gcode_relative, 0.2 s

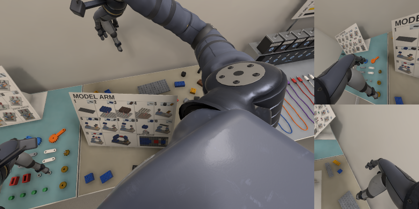R 521 -245 369, 0 0 -100, 100 -2 0, 85, tips 15 -4 124, 24 94 126, 6 98 125, -10 40 66, -21 39 60. L 404 178 249, 0 0 -100, -100 0 0, 96, tips 15 12 123, 21 -106 124, 4 -106 125, -13 -107 122, -28 -104 102. Base. Head -46 62. Camera 95 -46 686, 32 -34 -88, -72 -69 0

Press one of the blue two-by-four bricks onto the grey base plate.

T1 G91 G1 X-12.8 Y-19.8 Z-24.1 A0.0 B0.0 C-2.5 S66.3
T1 M100 (thumb) 0.2 8.1 0.3
T1 M100 (index) 0.1 -6.4 0.0
T1 M100 (middle) 0.0 -7.1 0.0
